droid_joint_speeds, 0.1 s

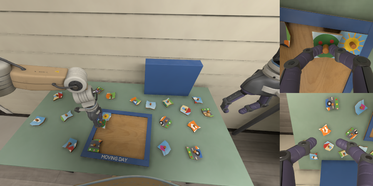R joints 144 41 -124 124 -71 33 77, 320 -290 326, 0 0 -100, 0 100 0, 33, tips 0 -25 146, 0 25 146. L joints 87 33 -112 100 -66 -7 -16, 368 251 65, 0 -1 -100, 99 14 0, 7, tips 0 11 146, 0 -13 147. Torso joints 506. Base. Head 5 48. Camera 99 6 633, 66 5 -75, 8 -100 0

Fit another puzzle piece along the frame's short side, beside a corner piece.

[0.00, 0.00, 0.00, 0.00, 0.00, 0.00, 0.00, 0.73, 0.000, 0.000, 0.000, 0.000, 0.000, 0.000, -0.04, -0.01, -0.01, -0.04, 0.03, -0.02, -0.03, 1.00, 0.000, 0.000, 0.000, 0.000, 0.000, 0.000, 0.000, 0.000, 0.000, 0.00, 0.00, 0.00]
